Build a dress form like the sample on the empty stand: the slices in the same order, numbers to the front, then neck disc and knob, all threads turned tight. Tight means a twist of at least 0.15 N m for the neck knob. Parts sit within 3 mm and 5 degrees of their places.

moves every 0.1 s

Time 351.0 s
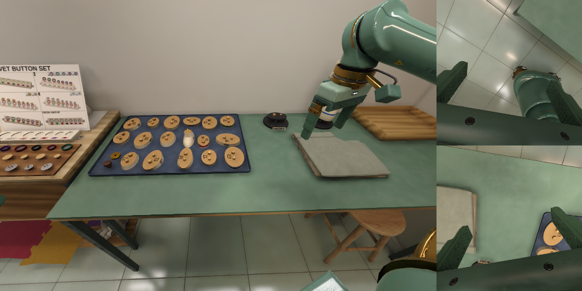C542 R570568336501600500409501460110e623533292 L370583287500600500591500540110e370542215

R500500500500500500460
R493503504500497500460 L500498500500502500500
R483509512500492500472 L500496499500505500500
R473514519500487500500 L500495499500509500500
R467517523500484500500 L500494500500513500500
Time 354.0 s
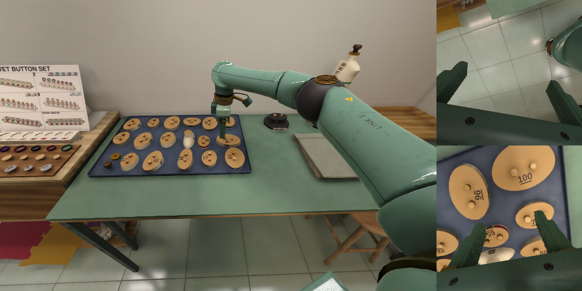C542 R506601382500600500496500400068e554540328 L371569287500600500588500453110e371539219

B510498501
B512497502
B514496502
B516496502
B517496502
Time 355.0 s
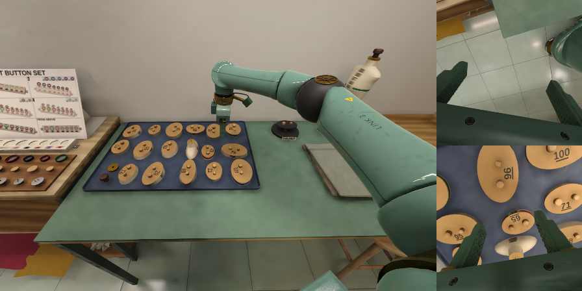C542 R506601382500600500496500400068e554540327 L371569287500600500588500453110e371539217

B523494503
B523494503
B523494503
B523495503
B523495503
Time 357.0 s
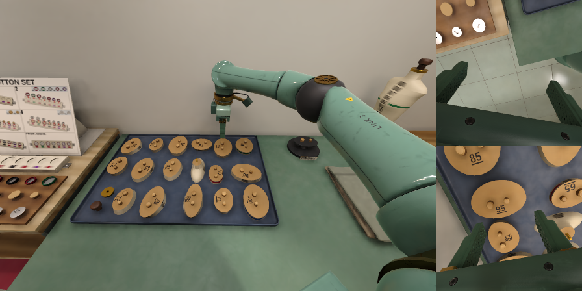C542 R506601382500600500496500400068e554540328 L370569287500600500588500453110e371539218

hold
hold
hold
R501519505
R501539512
R500549515500499500500
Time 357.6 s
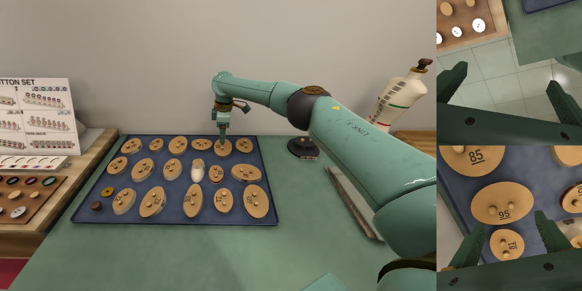C542 R506612385500600499496499400068e550545328 L370569287500600500588500453110e371539218

R500546514501499500500
R501533507
R501519502
R500511501
R500508501
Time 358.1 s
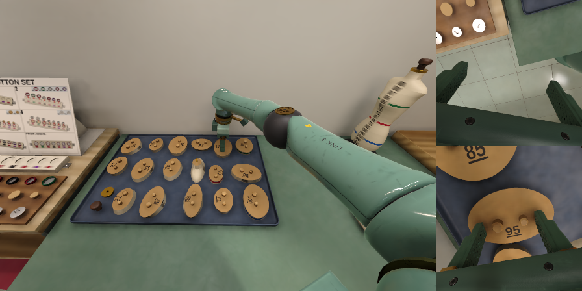C542 R506626388500600500497500400068e538556324 L370569287500600500588500453110e371539218

R500505500
hold
hold
hold
R500499500500500500460
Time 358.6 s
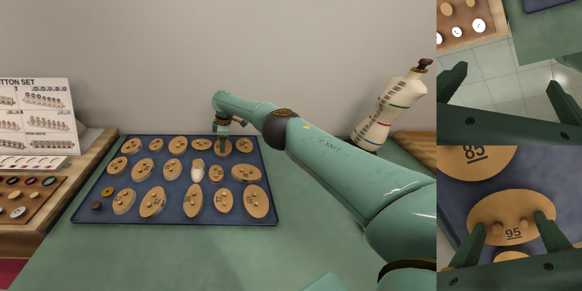C542 R506627388500600500497500400068e537557324 L370569287500600500588500453110e371539218

R500499499500500500460
R500499499500500500460
R501499500500500500490
R500498500500500500490
R500488499500500500490
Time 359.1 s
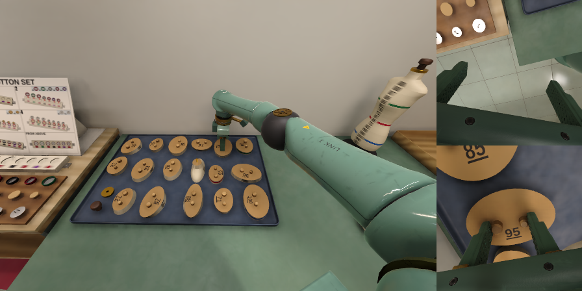C542 R506626388500600500497500400049e537557324 L371569287500600500588500453110e371539218

R502476499
R510468499
R521467497500498500500e540477508
R541475495500487500500e556479506
R557484493499476500500
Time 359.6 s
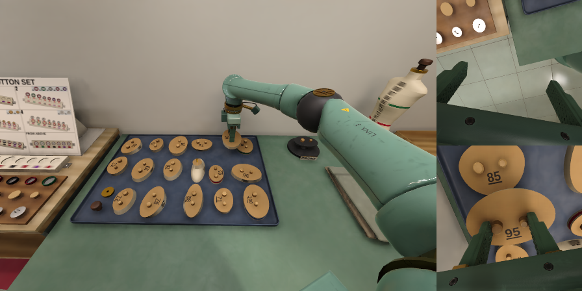C542 R519612387500600501509501400049e556547328 L370569287500600500588500453110e371539218

R565488493499470500500
R566489493500469500500
R565489493500469500500
R565489493500469500500
R566489493500469500500
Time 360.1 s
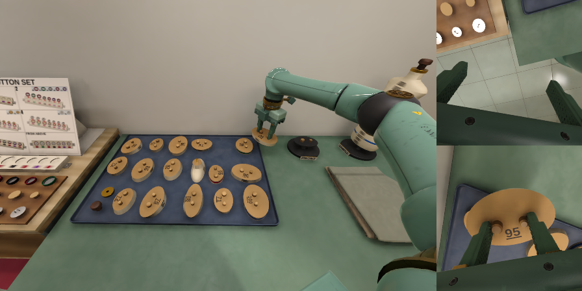C542 R553606383499600501562501421049e587545322 L370569287500600500588500453110e371539218

R566490493500469499500e539497481
R565493493500469499500e535497479
R564496493500469500500
R565499493500469500500
R563501494501470499500
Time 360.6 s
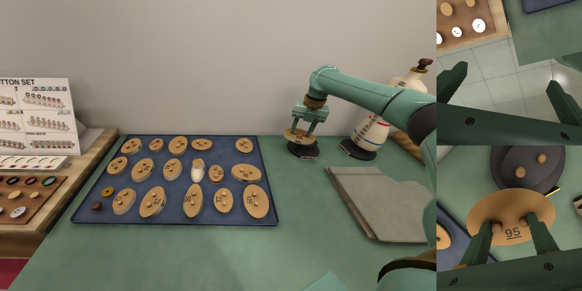C542 R584604380499600500593501463049e606545312 L370569287500600500588500453110e371539218

R550507495501472499500
R533512496501476499500
R516509498500486500500
R505503499500495500500
hold
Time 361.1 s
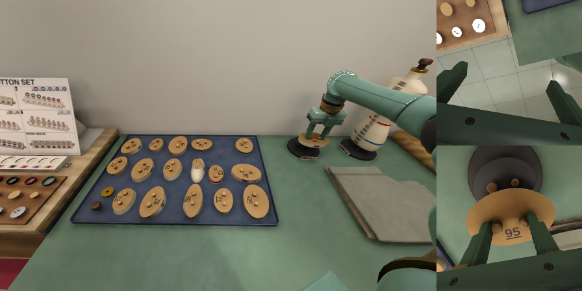C542 R600608379500600500600500496049e610547307 L370569287500600500588500453110e371539218

hold
R501504518500501500505
R502509534
R500511529
R500510514
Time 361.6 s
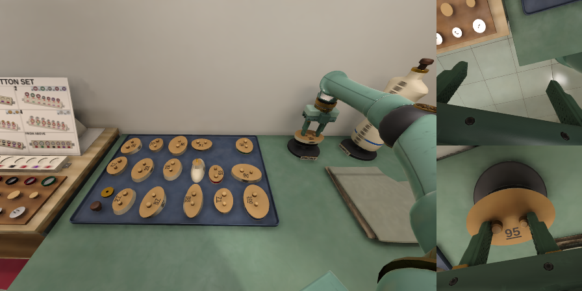C542 R600611388499600499600501495049e598549316 L371569287500600500588500453110e371539218

R501509504
R500510501
R500510500
R500508500
hold
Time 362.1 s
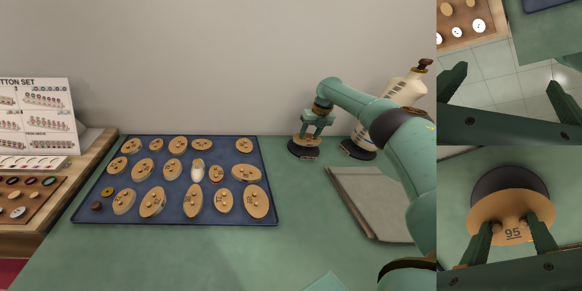C542 R600616390500600500600500495049e595552318 L370569287500600500588500453110e371539218

hold
hold
R500501500500501500519
hold
hold
hold
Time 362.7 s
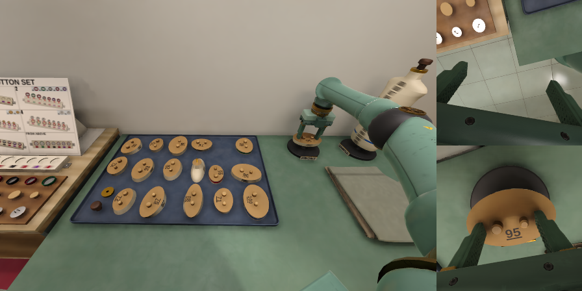C542 R600616390500600500600500494068e595552318 L370569287500600500588500453110e371539218

R500497499
R500482499
R498468499501501500500
R485470494500508500500e514483492
R471480487499517501500
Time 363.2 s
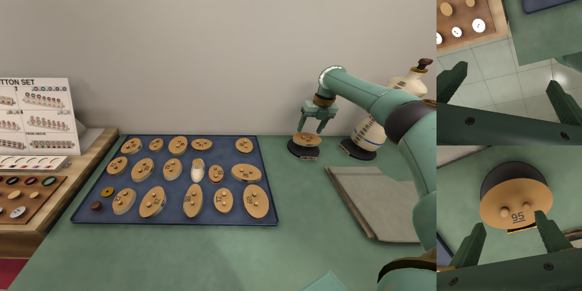C542 R598606389501600501599500489068e599547316 L370569287500600500588500453110e371539218

R459489482499524501500
R452493478499528501500
R448495476499529501500
R449495477499529501500
R457496482499527501500
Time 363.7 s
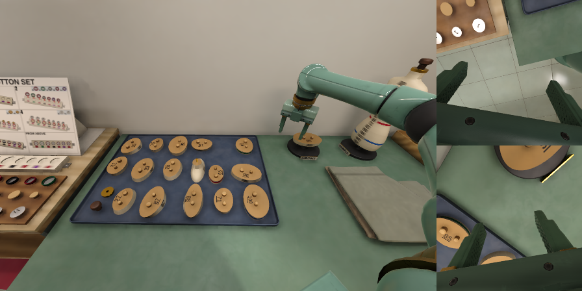C542 R573602378500600501583500444068e605544312 L371569287500600500588500453110e371539218

R468497486499523501500
R482498492499514501500
hold
R499500499
hold
hold
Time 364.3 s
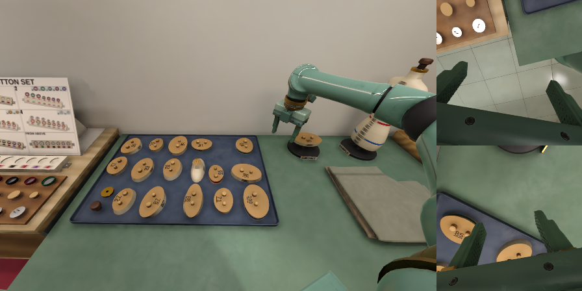C542 R564601374500600500568501427068e604543313 L371569287500600500588500453110e371539218

hold
B501501502
B505502507
B509504513
B513507520
B517509526
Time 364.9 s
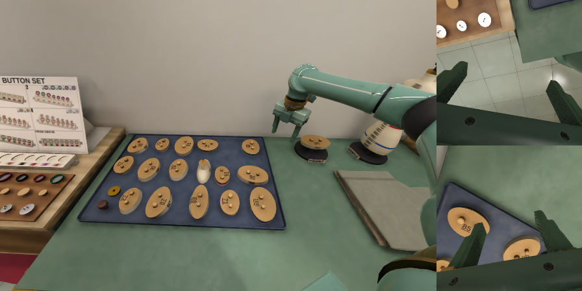C542 R564602374499600500568501427068e603543313 L370569287500600500588500453110e370539218

B520511530
B521511532
B522511533
B521511532
B519510529
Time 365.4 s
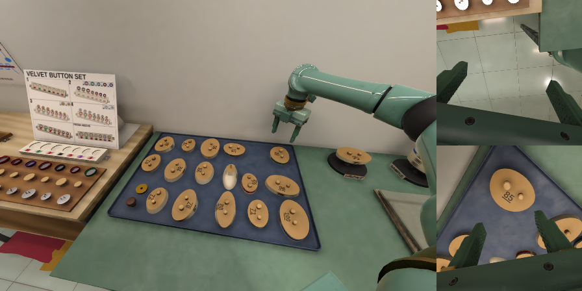C542 R564602374499600500568501427068e601543315 L370569287500600500588500453110e370539217

B516508524
B511506517
B507504510
hold
hold
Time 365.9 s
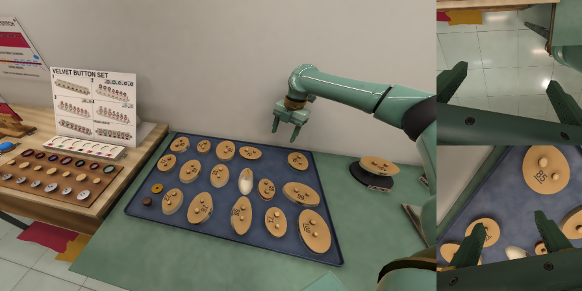C542 R565601374500600500568500427068e604543313 L371569287500600500588500453110e371539218

hold
hold
hold
R485504502500507500500
R470508504500515500500
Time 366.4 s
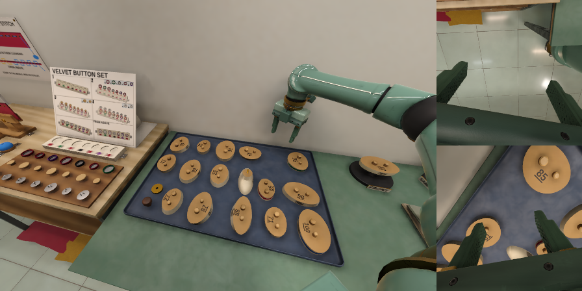C542 R564602374500600500567501426068e602543314 L371569287500600500588500453110e371539218

R458512506500520500500
R453513507500522500500
R451514508499523500500
R451514508500524500500
R450514507500524500500
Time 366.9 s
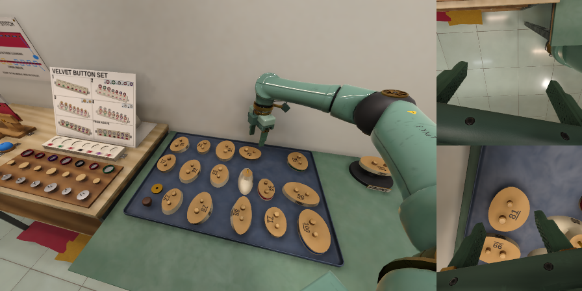C542 R538610378500600500530500405068e584546324 L371569287500600500588500453110e371539218

R450514507500524500500
R451514507500523500500
R453515507501523500500
R465517506501521500500e460506503
R478518504501518500500
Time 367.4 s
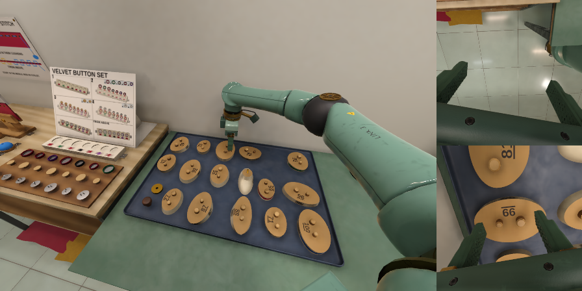C542 R513618382501600500487500401068e559549328 L371569287500600500588500453110e371539218

R491511502501511501500
hold
R500499500
hold
hold
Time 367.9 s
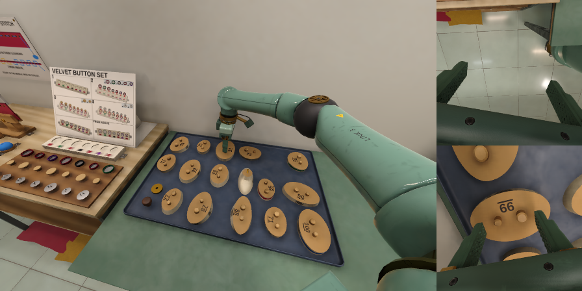C542 R511621383500600500478500403068e555551328 L371569287500600500588500453110e371539218

R499506500499499500500
R498511500
R498512499500499499500
R499509500
hold
